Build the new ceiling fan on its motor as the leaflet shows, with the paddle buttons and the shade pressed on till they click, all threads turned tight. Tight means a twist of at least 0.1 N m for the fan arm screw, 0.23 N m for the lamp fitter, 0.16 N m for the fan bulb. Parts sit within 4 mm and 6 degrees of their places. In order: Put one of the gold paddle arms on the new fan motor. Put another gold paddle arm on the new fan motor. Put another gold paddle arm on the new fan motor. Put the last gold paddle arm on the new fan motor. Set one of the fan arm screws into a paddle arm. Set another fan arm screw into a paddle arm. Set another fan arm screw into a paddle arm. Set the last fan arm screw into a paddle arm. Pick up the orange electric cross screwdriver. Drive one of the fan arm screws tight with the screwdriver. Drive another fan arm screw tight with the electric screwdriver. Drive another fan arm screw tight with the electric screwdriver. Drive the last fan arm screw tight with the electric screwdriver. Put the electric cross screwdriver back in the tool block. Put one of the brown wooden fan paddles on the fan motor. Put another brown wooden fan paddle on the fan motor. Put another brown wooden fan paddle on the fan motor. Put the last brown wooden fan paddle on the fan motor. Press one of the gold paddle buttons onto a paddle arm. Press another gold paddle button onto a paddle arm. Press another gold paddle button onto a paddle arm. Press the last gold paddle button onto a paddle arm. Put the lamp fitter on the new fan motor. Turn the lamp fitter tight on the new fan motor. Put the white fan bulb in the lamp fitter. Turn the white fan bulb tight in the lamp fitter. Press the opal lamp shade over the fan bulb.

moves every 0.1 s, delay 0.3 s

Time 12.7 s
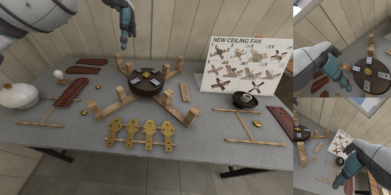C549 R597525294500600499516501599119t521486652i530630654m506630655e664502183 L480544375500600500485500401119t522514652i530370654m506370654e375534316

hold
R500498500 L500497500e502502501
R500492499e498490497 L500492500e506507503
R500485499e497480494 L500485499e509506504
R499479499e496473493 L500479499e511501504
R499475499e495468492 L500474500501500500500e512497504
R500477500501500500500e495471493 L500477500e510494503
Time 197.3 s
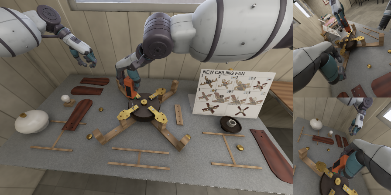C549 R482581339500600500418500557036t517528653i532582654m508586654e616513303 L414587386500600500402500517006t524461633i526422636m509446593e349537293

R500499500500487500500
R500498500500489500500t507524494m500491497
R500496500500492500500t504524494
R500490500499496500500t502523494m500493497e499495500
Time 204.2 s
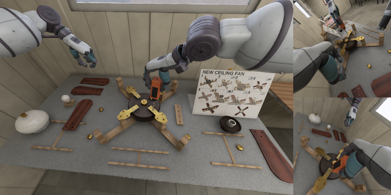C549 R511581338500600500421500561036t513527652i533580654m510587654e639515283 L414587387500600500402500517006t524461633i526422636m509446593e349537293

hold
Rt518527494
hold
Rt519527493i499494498
R500505500
hold
Rt520528493m497484495
Rt520529493i498493499
hold
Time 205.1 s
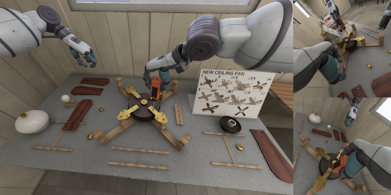C549 R511581338500600500421500561036t514527652i533581653m510587654e639515283 L414587386500600500402500517006t524461633i526422636m509446593e349537293

hold
hold
hold
R501503500
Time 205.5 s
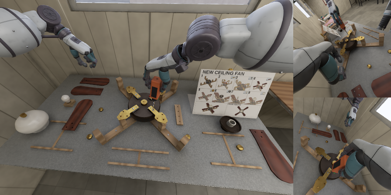C549 R511581338500600500421500561036t515528653i532582654m509587654e639515283 L414587387500600500402500517006t524461633i526422636m509446593e349537293

R501501500499502500500t519527493i499492498m499485495
R501500501500496500500
R501500501500489500500
R500500500500485500500
R500500500500484499500
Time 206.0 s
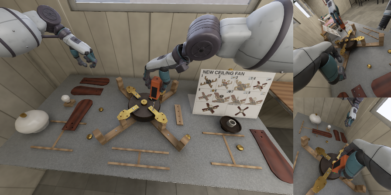C549 R511581337500600500420500560036t516528653i532582654m508587654e640515283 L414587386500600500402500517006t524461633i526422636m509446593e349537293

R500499500500485499500e498504504
R500498499500487500500t509526493i499488497m499488496
R500497499500490500500
R501495500499492500500t503525494m500491497
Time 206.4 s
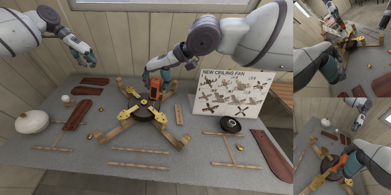C549 R511581338500600500408500540036t526528653i532585655m508585654e639519284 L414587386500600500402500517006t524461633i526422636m509446593e349537293

R501489500
R502481501t499524494m500492497
R507473502500502499500t498523495e502486495
R515469506500504499500t497522495m500493497e506484489
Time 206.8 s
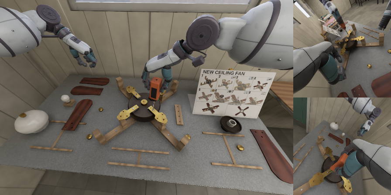C549 R511580337500600500403500523035t532529653i532586655m508582654e639521285 L414586386500600500402500517006t524461633i526422636m509446593e349537293

R531469514500507500500i500488497e513488481
R546475521500511500500t498521494e519494474
R553476525500513500500t498521495e520496472
R554480524500512499500e518498474
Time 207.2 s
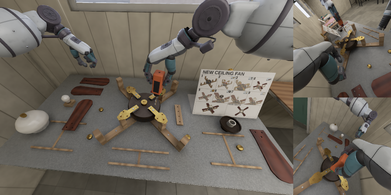C549 R514570339500600500403500525036t530528654i532586655m508583654e640517283 L414587387500600500402500517006t524461633i526422636m509446593e350537293

R552479524500512499500t498522494e515495476
R552478524500513499500e513496478
R552478524501513499500t498522494m500491496e511496480
R552479524501512499500e510496481
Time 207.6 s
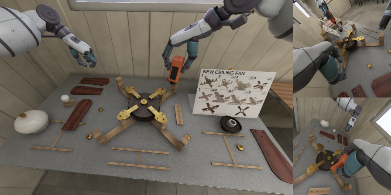C549 R534560349500600500409500541036t528528653i533586655m508584654e648515271 L414586386500600500402500517006t524461633i526422636m509446593e349537293

R553479525500512499500t498524494i499488497m500489496e507494485
R553479525500513499500e506496487
R552478524501513499500e504495490
R552480524501513499500e503496492
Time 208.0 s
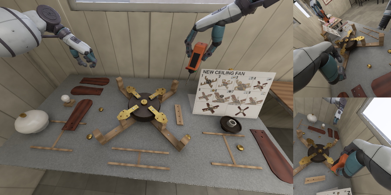C549 R557551359500600501418500557036t525529653i533585655m509585654e654514262 L414586386500600500402500517006t524461633i526422636m509446593e349537293

R553482525501513499500e501494495
R554488525500513499500e501497496
R554494526500513499500e500500500
R555498526501513499500e500500500
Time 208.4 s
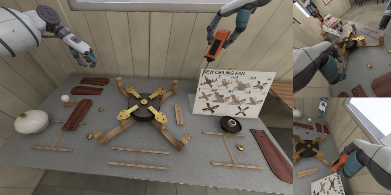C549 R580542370501600501430500572036t524529653i533585655m509585654e656512258 L414586386500600500402500517006t524461633i526422636m509446593e349537293

R555500526501513498500t498524493e499499501
R555500526500514498500e497500505
R554500526500514499500e495498509
R554504526501513499500e495499510
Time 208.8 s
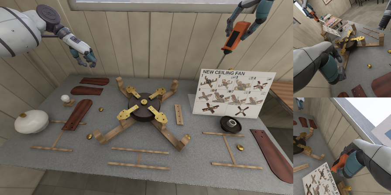C549 R603539381501600501445500584036t524529653i533585655m509585654e656512257 L414586386500600500402500517006t524461633i526422636m509446593e349537293

R551514525501512498500e495502510
R547527523501511498500t500525494m499487496e497510509
R542539520500510499500e498515508
R538543519501510499500e498513510
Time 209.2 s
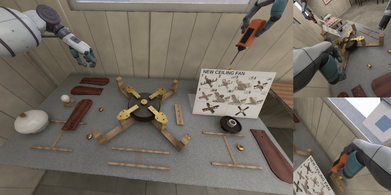C549 R627539392502600500463500593036t522529653i533585655m509586654e654511260 L414586386500600500402500517006t524461633i526422636m509446593e349537293

R536547518501509498500e498518510
R535546518501509498500e496519512
R535545518501509499500e494517514
R535549517500509499500t500524494e491518517
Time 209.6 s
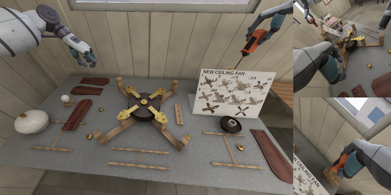C549 R646554401502600500478501598036t522529653i533585655m509586655e652516265 L414586386500600500402500517006t524461633i526422636m509446593e349537293

R532542517501508499500
R528536514501507499500
R520531509500505498500
R513518507500503498500
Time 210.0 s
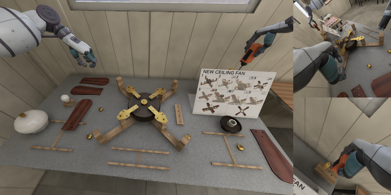C549 R662574409503600499491501600036t522529653i533585655m509586655e650524271 L414587386500600500402500517006t524461633i526422636m509446593e349537293

R505507504501502499500
R501502501
hold
hold
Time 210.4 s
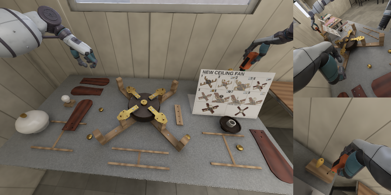C549 R672587414503600499499501600036t521529653i533585655m509586655e646531278 L414587387500600500402500517006t524461633i526422636m509446593e349537293

hold
R501505501
R503510500
R503513500
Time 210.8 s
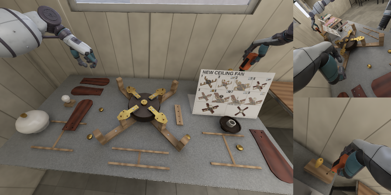C549 R672588414504600500500500600036t521529653i533585655m509586655e646532278 L414587387500600500402500517006t524461633i526422636m509446593e349537293

R503512500
R502511500
R501508500
R499507500
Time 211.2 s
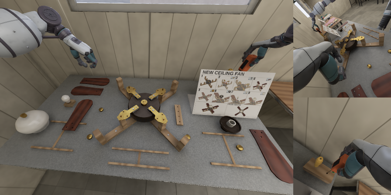C549 R673592414504600500500500600036t521529653i533585655m509586655e645534279 L414587387500600500402500517006t524461633i526422636m509446593e349537293

R499507500t501523494i499490497m499487495e501501501
R500508500e501501501
Re501502500
Rt503527493i499489497m499486495
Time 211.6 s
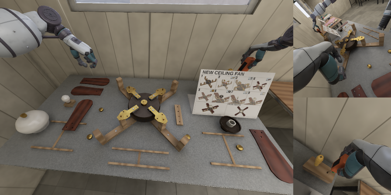C549 R674595414504600500500500600036t521529653i533585655m509586655e645536279 L414587387500600500402500517006t524461633i526422636m509446593e349537293

Rt502529492i499487497m499485495
Rt502529492
hold
R499496499
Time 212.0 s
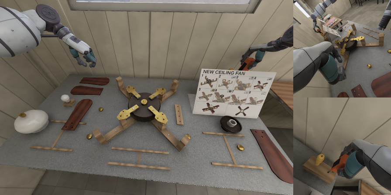C549 R674596414504600500500500600036t521529653i533584654m508586654e645535279 L414586386500600500402500517006t524461633i526422636m509446593e349537292

R499496499t502527493i499488497
hold
R500498500
Rt502526493m500486495
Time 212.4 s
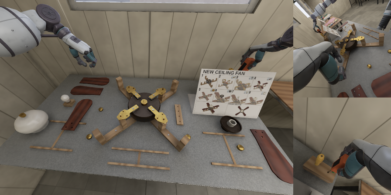C549 R674596414504600500500500600036t521529653i533584654m508586655e645535279 L414586386500600500402500517006t524461633i526422636m509446593e349537293

R499498500
hold
R500507499
R500518499
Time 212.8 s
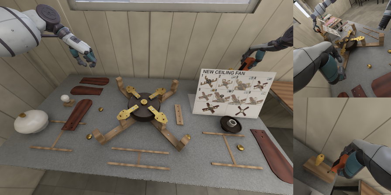C549 R673596414504600500500500600036t521528653i533584654m508586655e645535279 L414586386500600500402500517006t524461633i526422636m509446593e349537293

R500524500
R500520501
R500515500
R500510500e499504502
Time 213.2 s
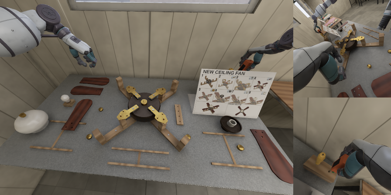C549 R673601414504600500500500600036t521528653i533584654m509586655e646537279 L414586386500600500402500517006t524461633i526422636m509446593e349537293

R500509500e499501502
hold
hold
hold
